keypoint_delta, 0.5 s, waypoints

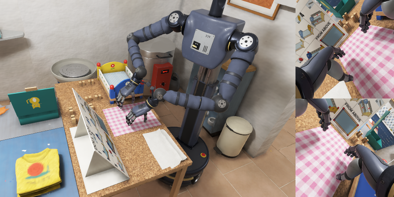R -46 808 1044, -1 100 -1, -76 -1 -65, 80, tips 15 -1 124, 21 94 125, 4 94 125, -12 95 121, -27 96 107. L 26 807 893, -1 100 0, 98 2 18, 80, tips 15 1 124, 21 -95 125, 4 -95 125, -13 -95 122, -28 -95 107. Base. Camera 859, 6 58 81, 99 -11 0

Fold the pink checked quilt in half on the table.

R500537500498499496503500504t500500500i500499500m500501500r500500500l500500500 L498537499496500497504500501t501500500m500500500r500499500l501500500
